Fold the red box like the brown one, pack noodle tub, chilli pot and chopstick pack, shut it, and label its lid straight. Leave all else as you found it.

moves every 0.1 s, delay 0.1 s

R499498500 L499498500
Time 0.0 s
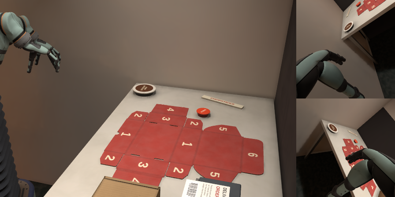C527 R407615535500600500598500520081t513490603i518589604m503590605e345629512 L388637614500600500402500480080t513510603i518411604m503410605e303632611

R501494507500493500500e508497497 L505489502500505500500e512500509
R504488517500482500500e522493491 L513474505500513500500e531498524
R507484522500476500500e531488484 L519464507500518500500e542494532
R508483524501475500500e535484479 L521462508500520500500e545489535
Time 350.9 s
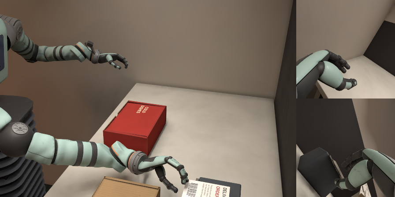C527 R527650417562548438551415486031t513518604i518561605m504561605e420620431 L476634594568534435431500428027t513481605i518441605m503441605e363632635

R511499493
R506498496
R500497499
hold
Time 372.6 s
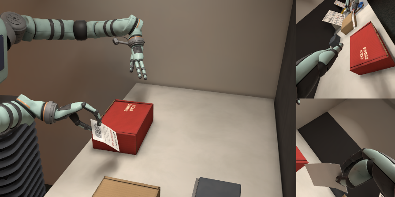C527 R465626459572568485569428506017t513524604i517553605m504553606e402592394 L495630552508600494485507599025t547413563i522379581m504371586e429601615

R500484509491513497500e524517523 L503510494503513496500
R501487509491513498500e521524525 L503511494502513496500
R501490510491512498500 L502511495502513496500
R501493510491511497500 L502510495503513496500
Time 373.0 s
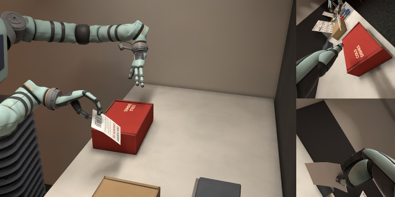C527 R465620463569562463568427503016t513525604i517553605m504553606e411602404 L497636550513599495505504600025t547413563i522379581m504371586e432603609

R501496511493509498500 L503510495503513496500
R502498513496505498500 L503510495502513496500
R503499515498503498500t500500501 L501507496502510497500
R503499518498503499500 L499502497501504498500
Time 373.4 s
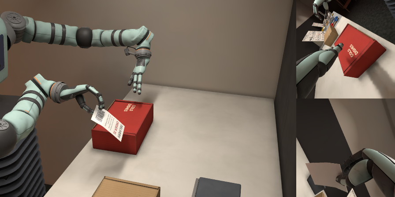C527 R467620468566558452566425501016t513525605i517553605m504553606e415613415 L499641548517598496524500597025t547413563i522379581m504371586e435605603

R503500522498502499500 L499499499
R504500525498502499500e507518530
R505501527498503499500e505520533
R506502529498502499500t501500499e504518535
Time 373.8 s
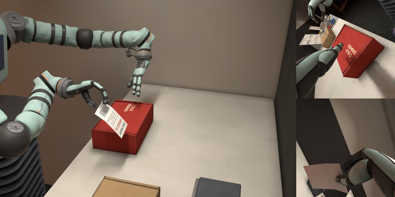C527 R469620478564556448566425501016t513525605i517553605m504553606e418622428 L499641547518598496524500597025t547413563i522379581m504371586e435605603

R507503532498502499500e503515537
R507504534498502499500e502513540
R507505536498502499500t500499500e501509541
R507507538498502499500
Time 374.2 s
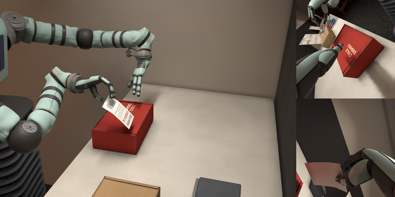C527 R473622492563554443565424501016t513525604i517553605m504553606e419629447 L499641547518598496524500597025t547413563i522379581m504371586e435605603

R508509539498502499500
R509511541499502500500t499500500
R507507531499501500500
R502502514
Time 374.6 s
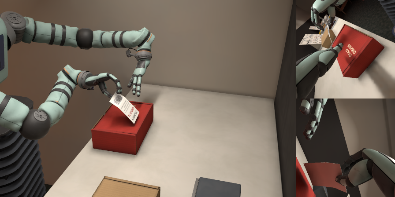C527 R478627511560551438565424500016t513524604i517553605m504553606e419628465 L499641548518598496524500597025t547413563i522379581m504371586e435605603

hold
hold
hold
hold
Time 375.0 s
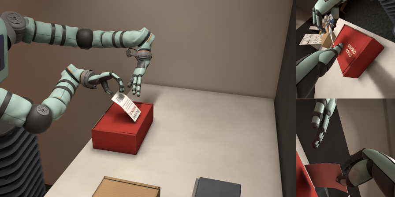C527 R478627511560551439565424501016t513524604i517553605m504553606e419628465 L499641547518598496524500597025t547413563i522379581m504371586e435605603

hold
hold
hold
hold
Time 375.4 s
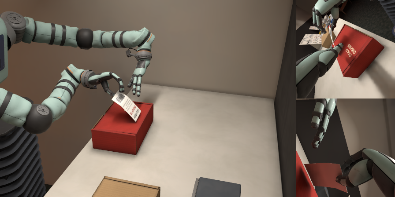C527 R478627512561551439565424501016t513524604i517553605m504553606e419628465 L499641548518598496524500597025t547413563i522379581m504371586e435605603

hold
R499499499
hold
hold
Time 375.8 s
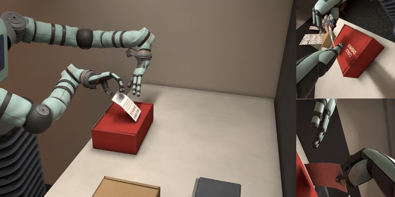C527 R478627512561551439565424501016t513524604i517553605m504553606e419628465 L499641548518598496524500597025t547413563i522379581m504371586e435605603

hold
hold
R501502500498501499500
R502506501496503499500
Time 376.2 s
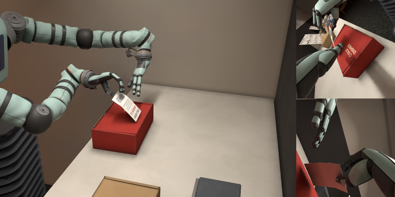C527 R478628512560551439565424501016t513524604i517553605m504553606e419627466 L499641547518598496524500597025t547413563i522379581m504371586e435605603

R499507502
R495507501
R494506500
R493506500
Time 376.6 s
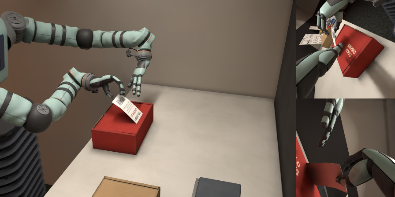C527 R478631512559549436565424502016t513524604i517553605m504553606e417629468 L499641548518598496524500597025t547413563i522379581m504371586e435605603

R494507500t501500500e499502501
R494507500e499501501
R495507500
R495507500 L498499497
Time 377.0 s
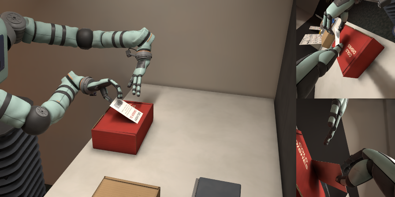C527 R475636513559548436564424502016t513524604i517553605m504553606e416631468 L499641548518598496524500597025t547413563i522379581m504371586e435605603

R495507500 L495501483500502500500
R496508500 L493503469500503500500
R496508499t499500500 L493505465501503500500
R497508499 L494506468501503500500
